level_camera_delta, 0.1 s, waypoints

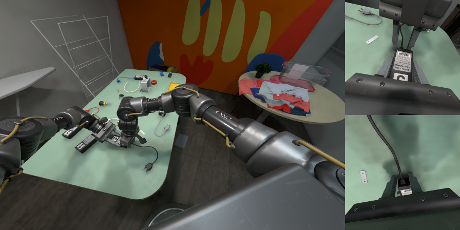R -242 596 349, -23 97 7, -30 0 -95, 32. L -300 587 359, 78 57 -25, -31 0 -95, 50. Base. Head -19 46. Camera 612, 0 72 70, 100 0 0

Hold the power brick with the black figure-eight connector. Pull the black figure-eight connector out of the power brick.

R500499500500499501475 L500503499501498499490
